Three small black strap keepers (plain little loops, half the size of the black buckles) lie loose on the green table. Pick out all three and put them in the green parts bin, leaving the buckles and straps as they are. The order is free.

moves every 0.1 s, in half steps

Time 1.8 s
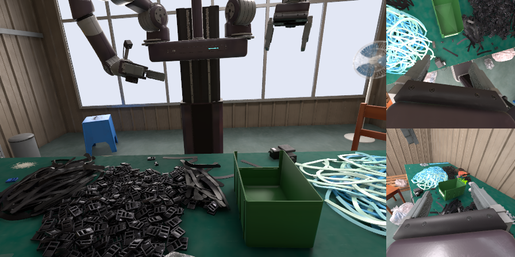C519 R464511433578515439444472422094e405437455 L570497421476593471413493549094e568385469

R501498502 L501498502
R501504502 L500504503
R500518503e500520500 L500520503e502520499
R500534503e498536501 L500534503e500536500
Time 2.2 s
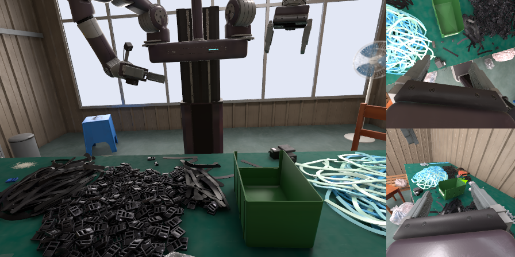C519 R464514433578515439444472422094e405439455 L570501421476593471413493549094e568386469

R501542502e500544500 L501542502e498544501
R501536502e501538502 L501536502e498540504
R500526503e501526502 L501526502e498530504
hold
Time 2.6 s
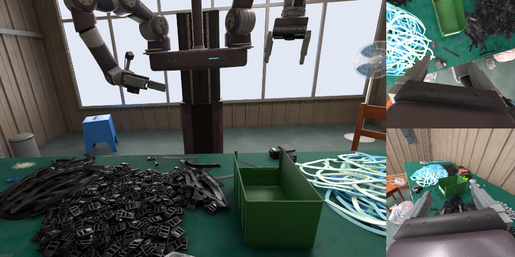C519 R464521433578515439444472422094e405447455 L570507421476593471413493549094e568394469

hold
hold
hold
hold
R491498502500504500500 L488506504504510499496
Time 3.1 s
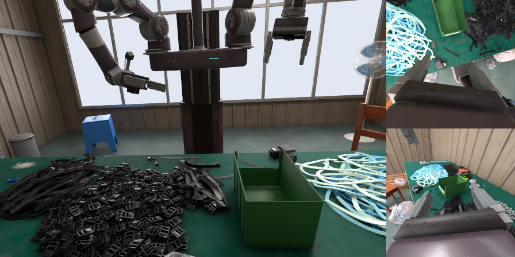C519 R464521433578515439444472422094e405447455 L570507421476593471413493549094e568395469

R478498502500510500500 L477514506509522495492
R467498501500514500500 L469520507512540490500
R460498502500516500500 L465520508513554484496
R453500502500518500500 L465522508512566477500
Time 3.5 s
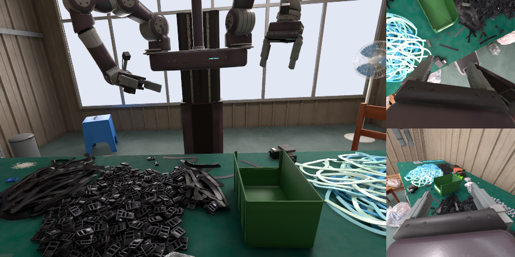C519 R459521433573515434439472426094e401447460 L565511422476596483425493566082e565396463

R450500505500520500500 L469522507509572472495
R447498507500520500500 L469524507503574472500
R444498510498522501500 L465524505497572474496
R442498514498524501500 L450534502491560479500
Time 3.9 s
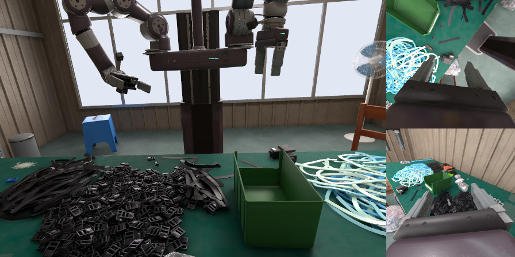C519 R446521433561515422427472437094e394447469 L557517422494600497474501597073e557399457

R443498515500524500500 L433542497483540485496
R444498517500522500500 L421548498475518497500
R445500519500522500500 L412552500469502507496
R450498520500522500500 L412554502467496514500
